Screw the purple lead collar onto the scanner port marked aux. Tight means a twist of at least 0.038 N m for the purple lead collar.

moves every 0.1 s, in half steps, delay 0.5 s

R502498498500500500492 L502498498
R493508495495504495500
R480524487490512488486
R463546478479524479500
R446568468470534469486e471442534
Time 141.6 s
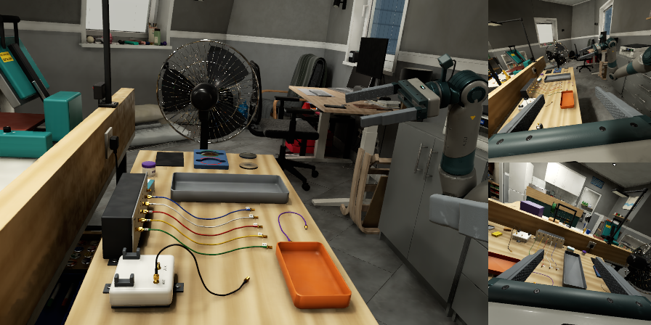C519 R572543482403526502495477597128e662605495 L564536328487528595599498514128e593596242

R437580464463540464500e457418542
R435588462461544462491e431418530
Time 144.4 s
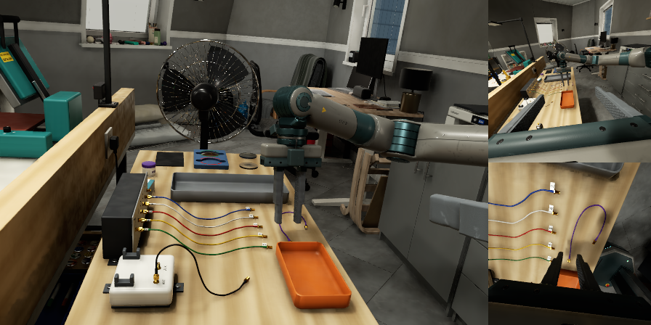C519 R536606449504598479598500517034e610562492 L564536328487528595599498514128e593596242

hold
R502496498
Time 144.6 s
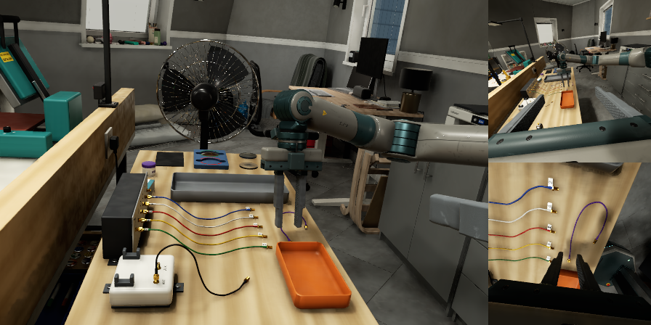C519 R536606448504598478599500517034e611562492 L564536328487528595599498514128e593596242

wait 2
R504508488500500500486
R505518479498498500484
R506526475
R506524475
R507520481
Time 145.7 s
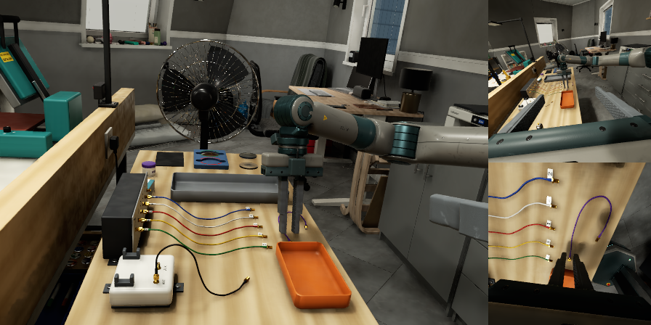C519 R537610445504597477598500518018e610564492 L564536328487528595599498514128e593596242

R503504496
hold
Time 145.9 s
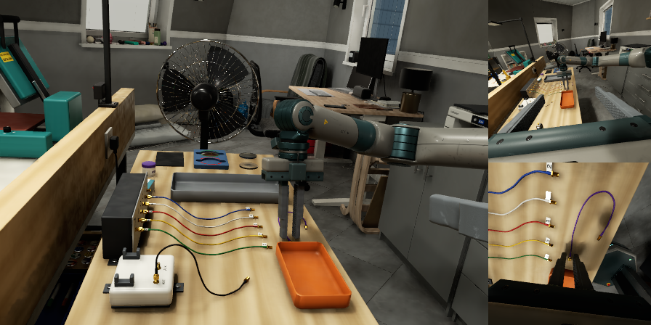C519 R537611444504597477598500518018e611565491 L564536328487528595599498514128e593596242

R502498498500500500482
hold
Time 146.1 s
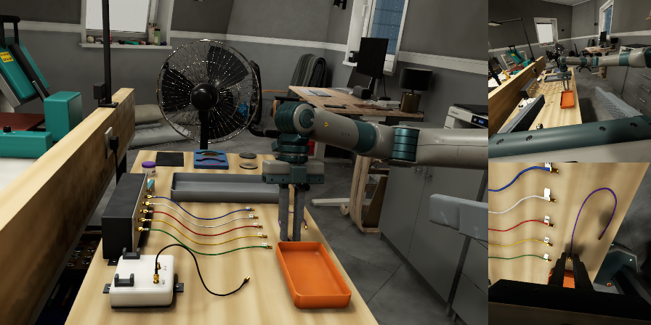C519 R537613443504597477598500518018e611566491 L564536328487528595599498514128e593596242

R502498498
hold
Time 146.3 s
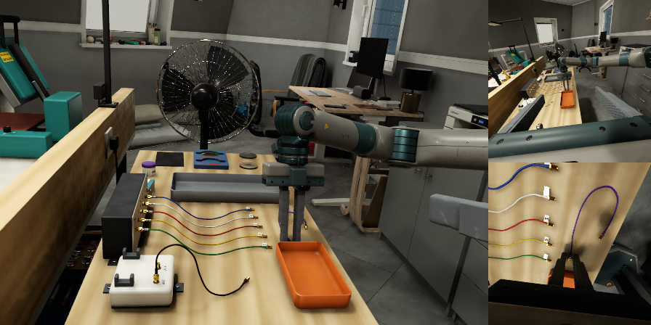C519 R537613443504597477598500518018e611566491 L564536328487528595599498514128e593596242

hold
hold
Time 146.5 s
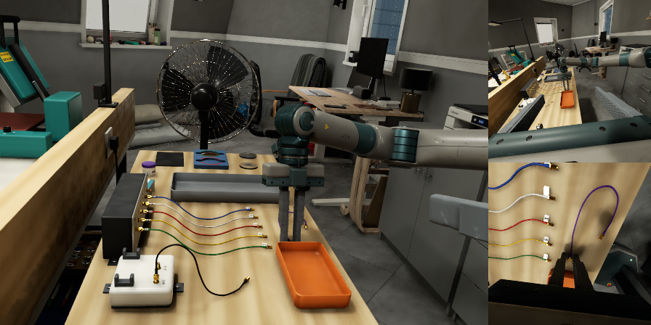C519 R537613443504597477598500518009e611566491 L564536328487528595599498514128e593596242

R502494500 L502494500
R502484500e497486495 L502484500e502488502
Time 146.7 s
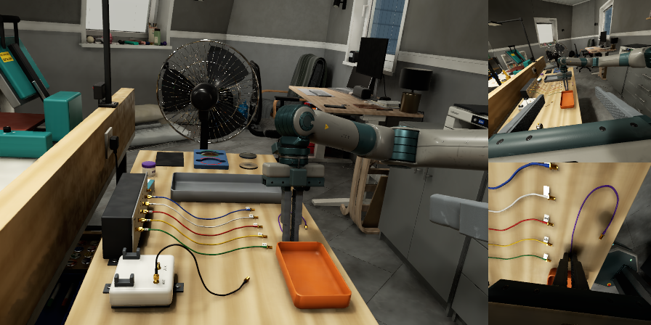C519 R537613442504597477598500518008e611566491 L564536328487528595599498514128e593596242

R502468500e497468495 L502468498e502472502
R502450500e495452495 L502450498e502454502
R502434498e495440495 L504436499e496440501
R502428498e492438497 L502430498e494434501
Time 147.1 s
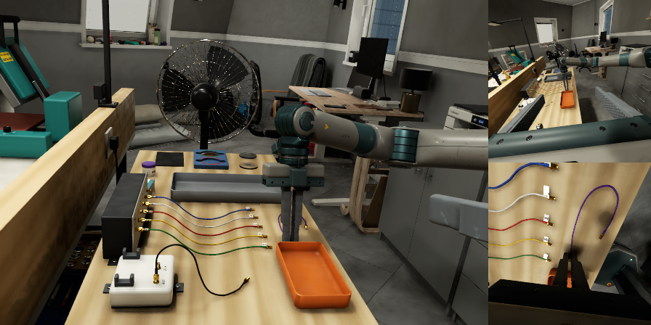C519 R537613442504597477598500518008e611566491 L564536328487528595599498514128e593596242

R502432498e495440495 L502434498e496438501
R502434500e495440495 L502436498e498438502
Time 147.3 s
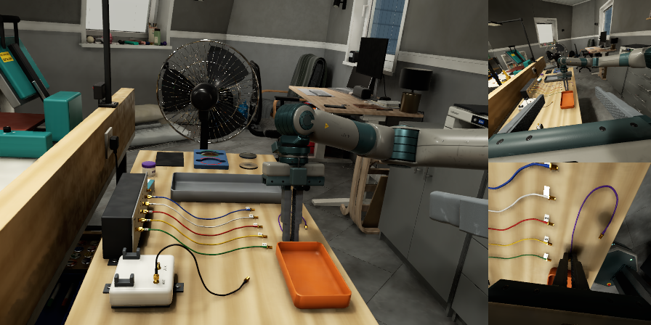C519 R537611443504597477598500518008e611564491 L564534328487528595599498514128e593594242

R502438500e495440495 L502438500e500442502
R502438500e495440495 L502438500e500442502
